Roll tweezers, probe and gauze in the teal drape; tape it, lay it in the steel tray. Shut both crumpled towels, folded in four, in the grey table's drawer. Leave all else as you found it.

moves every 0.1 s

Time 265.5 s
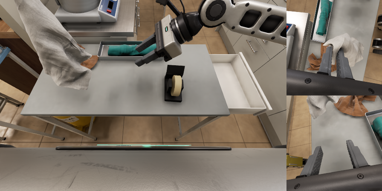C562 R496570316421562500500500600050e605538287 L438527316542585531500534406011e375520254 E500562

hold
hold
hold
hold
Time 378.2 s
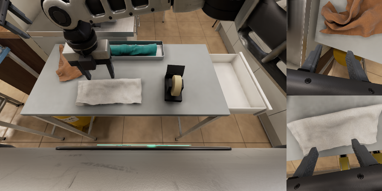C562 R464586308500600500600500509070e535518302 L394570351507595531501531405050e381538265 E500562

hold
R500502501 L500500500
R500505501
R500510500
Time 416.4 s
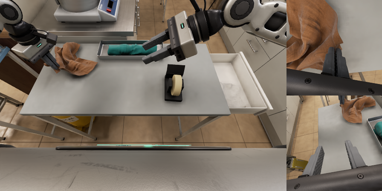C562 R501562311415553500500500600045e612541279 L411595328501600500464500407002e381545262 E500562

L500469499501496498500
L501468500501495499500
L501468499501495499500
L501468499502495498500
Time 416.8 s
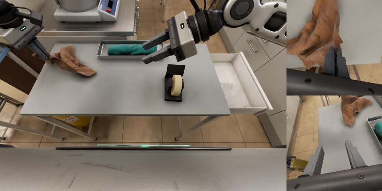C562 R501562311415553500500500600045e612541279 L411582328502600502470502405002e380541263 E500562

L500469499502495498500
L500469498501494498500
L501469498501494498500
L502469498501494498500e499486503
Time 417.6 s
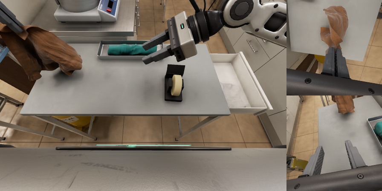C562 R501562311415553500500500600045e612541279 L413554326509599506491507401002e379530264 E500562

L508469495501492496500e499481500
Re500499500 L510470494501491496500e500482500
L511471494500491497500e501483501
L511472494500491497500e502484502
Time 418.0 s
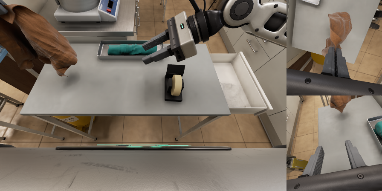C562 R501562311415553500500500600045e612541279 L418538323513599509507508401002e379522264 E500562

L513473493500490496500e502484501
L515475492500489496500e502485501
L516476492499489496500e503485502
L517479492499490496500
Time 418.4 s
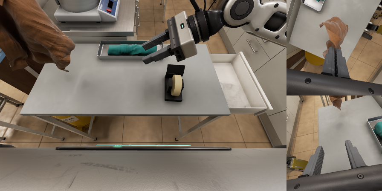C562 R501562311415553500500500600045e612541279 L424527319517598511523507403002e380515265 E500562

L517482493499491496500e503490502
L516485494500492497500e502489500
L512489495500494497500e502491500
L509492496499496498500
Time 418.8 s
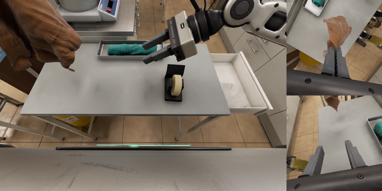C562 R501562311415553500500500600045e612541279 L430522317520597513533506406002e381510265 E500562

L506495497499497499500
L504496498500498499500
L502498499
hold
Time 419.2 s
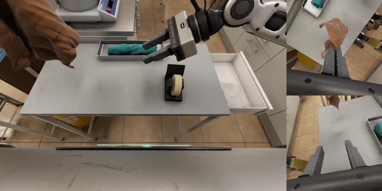C562 R501562311415553500500500600045e612541279 L432520316521597513536505407002e382509266 E500562

hold
L500500500500499500500
hold
hold
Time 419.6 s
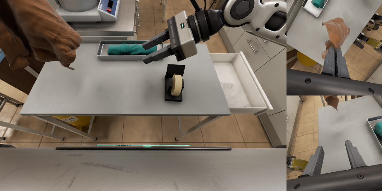C562 R501562311415553500500500600045e612541279 L432520316521597513537505407002e382509266 E500562

hold
hold
hold
hold
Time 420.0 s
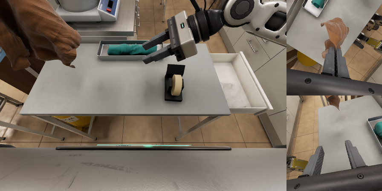C562 R501562311415553500500500600045e612541279 L432520316521597513537505407002e382509266 E500562

hold
hold
hold
hold
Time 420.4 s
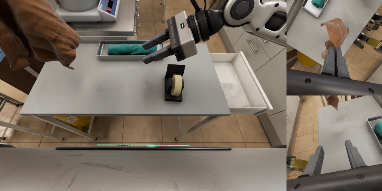C562 R501562311415553500500500600045e612541279 L432520316521597513537505407002e382509266 E500562

hold
hold
hold
hold
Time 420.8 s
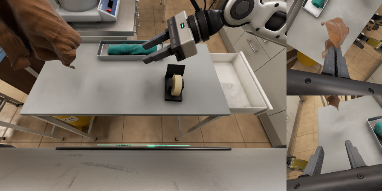C562 R501562311415553500500500600045e612541279 L432520316521597513537505407002e382509266 E500562

hold
hold
hold
hold
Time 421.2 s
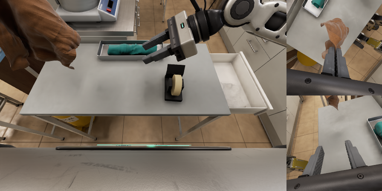C562 R501562311415553500500500600045e612541279 L432520316521597513537505407002e382509266 E500562

hold
hold
hold
hold
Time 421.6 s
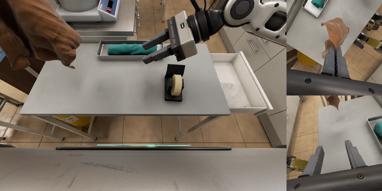C562 R501562311415553500500500600045e612541279 L432520316521597513537505407002e382509266 E500562

hold
hold
hold
hold
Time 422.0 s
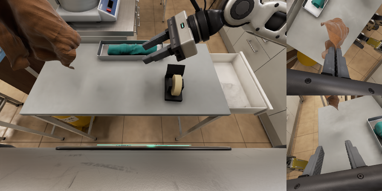C562 R501562311415553500500500600045e612541279 L432520316521597513537505407002e382509266 E500562

hold
hold
hold
hold
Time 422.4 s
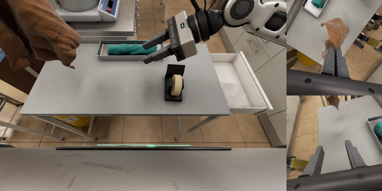C562 R501562311415553500500500600045e612541279 L432520316521597513537505407002e382509266 E500562

hold
hold
hold
L500500500500501500500
L500500500501503500500
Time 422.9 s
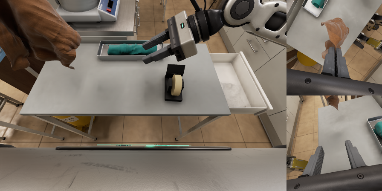C562 R501562311415553500500500600045e612541279 L432520316521597513537505407002e382509266 E500562

L500500500501504501500
L500500501501505501500
L500499501502508501500
L499499501502510502500
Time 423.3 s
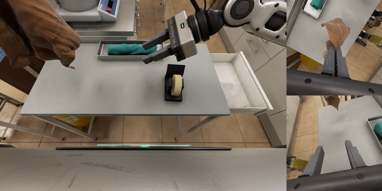C562 R501562311415553500500500600045e612541279 L432520316521597513528507404002e382510266 E500562

L499499500503512502500e500497499
L500499501503514502500e499494496
L499499501503516503500
L499500501504517503500
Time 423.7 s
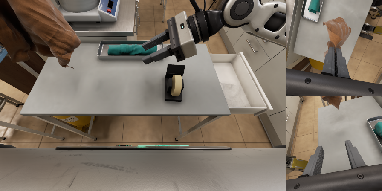C562 R501562311415553500500500600045e612541279 L432520317520597513510511401002e382508266 E500562

L499500501504517503500
L499500501504517503500
L499500501504518503500
L499500501504518503500
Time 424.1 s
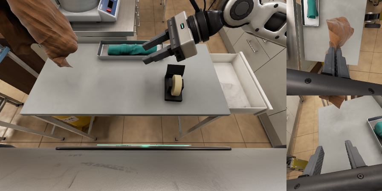C562 R501562311415553500500500600045e612541279 L431520317519597514479518404002e382509266 E500562

L499500501503517503500e500498499
L499500501503517503500e500494497
L499500501504518503500
L499500501504518503500
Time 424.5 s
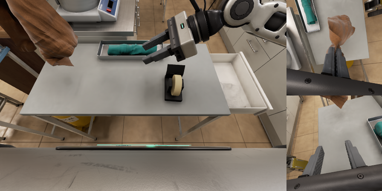C562 R501562311415553500500500600045e612541279 L431519318518597514453521414002e382508266 E500562

L499500501503517503500
L499500501503517503500
L499501501503518503500
L499501501503518503500e500498499
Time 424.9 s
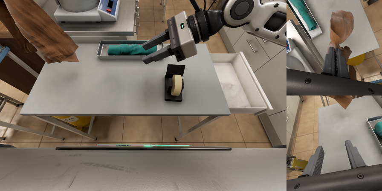C562 R501562311415553500500500600045e612541279 L430520318518597514431522431002e383509266 E500562

L499500501503518503500
L499500501503518503500
L499501501503517503500e500498499
L499501502503517503500
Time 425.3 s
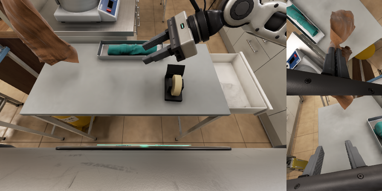C562 R501562311415553500500500600045e612541279 L430520319517598513414521454002e383508266 E500562

L499500501503518502500e500498499
L499500501503518502500
L498500501504517503500
L498501501503517503500
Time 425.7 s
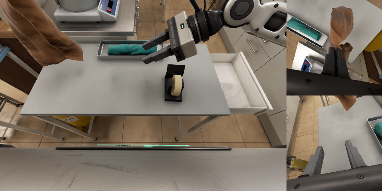C562 R501562311415553500500500600045e612541279 L430520319517598514404519480002e383508266 E500562

L499501501503517503500
L499500501503515503500
L499500501502513502500
L500500501502511502500
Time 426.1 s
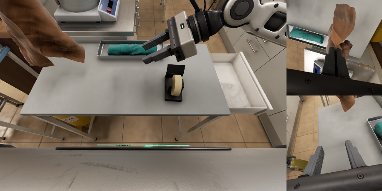C562 R501562311415553500500500600045e612541279 L429520319516598514401516503002e383508266 E500562

L500500501501509501500
L500500500501506501500
L500500500501504501500
L500500500501503501500
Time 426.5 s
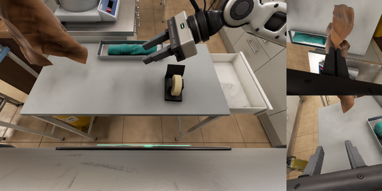C562 R501562311415553500500500600045e612541279 L429520320516598514402514514002e383509267 E500562

L500500500500502500500
hold
hold
hold
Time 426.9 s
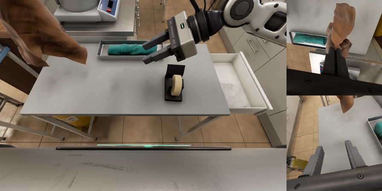C562 R501562311415553500500500600045e612541279 L429520320516598514402514516002e383509267 E500562

hold
hold
hold
hold
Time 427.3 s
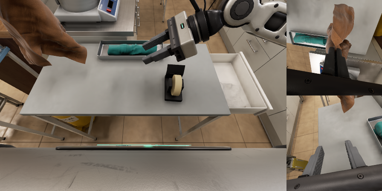C562 R501562311415553500500500600045e612541279 L429520320516598514402514515002e383509267 E500562

hold
hold
hold
hold
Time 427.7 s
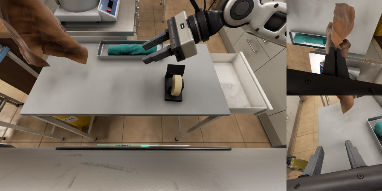C562 R501562311415553500500500600045e612541279 L429520320516598514402514515002e383509267 E500562

hold
hold
hold
hold
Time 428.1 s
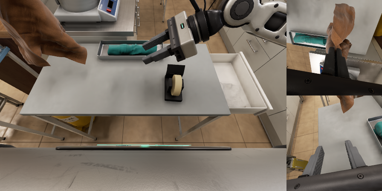C562 R501562311415553500500500600045e612541279 L429520320516598514402514515002e383509267 E500562

hold
hold
hold
R496499499500500501500
R491499498500500502500
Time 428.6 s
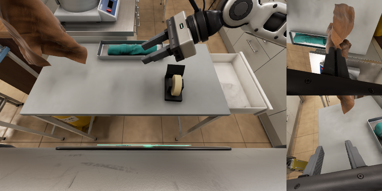C562 R500562311415552500500500600045e612541279 L429520320516598514402514515002e383509267 E500562

R484498496500499504500
R478496494500498507500
R473495493500498508500
R471495493500498508500
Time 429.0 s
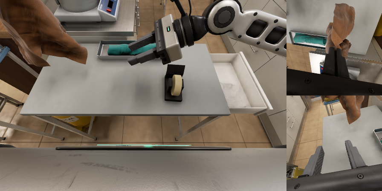C562 R490560308410543497497500600045e607545283 L429520320516598514402514515002e383509267 E500562

R470495493500498508500
R470495493500498509500
R471495493500498509500e481511510
R471495492500498508500e480510510
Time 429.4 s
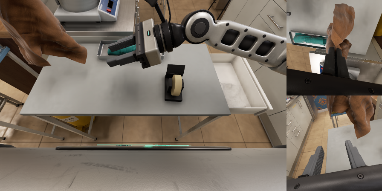C562 R477558305405531494494500600045e598550288 L429520320516598514402514515002e383509267 E500562

R471495493500498508500e480511509
R471495493499498508500
R473495493499498508500
R476496494500499507500
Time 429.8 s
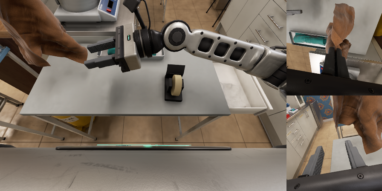C562 R464556302402519491491500600045e588556291 L429520320516598514402514515002e383509267 E500562

R483497496500499505500
R490499497
R495499499500500501500
hold
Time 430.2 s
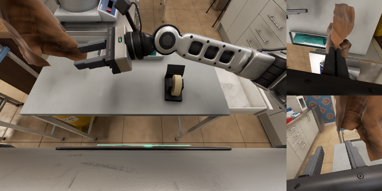C562 R460555301402516490490500599045e584559292 L429520320516598514402514515002e383509267 E500562

hold
hold
R498501501500500500487
R495502502
R489502503499499501500
